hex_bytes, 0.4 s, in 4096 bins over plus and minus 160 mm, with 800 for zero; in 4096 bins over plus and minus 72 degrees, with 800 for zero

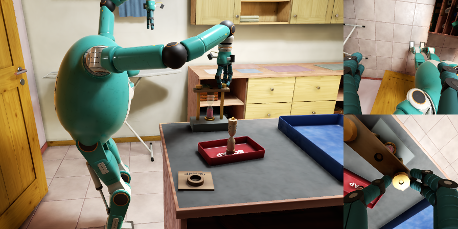R 226 286 1188, 0 100 1, 59 -1 81, 31, tips 0 -25 145, 12 24 147, -12 23 146. L -126 59 1737, 0 100 0, 16 0 -99, 126, tips 0 75 145, 12 -74 147, -12 -74 147. Base. Camera 1355, 0 34 94, 100 1 0

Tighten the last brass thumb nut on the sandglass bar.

7EF8127FE80180628FBD3800800800800800800800800800800800800800800800000800800800800800800800800800800800800
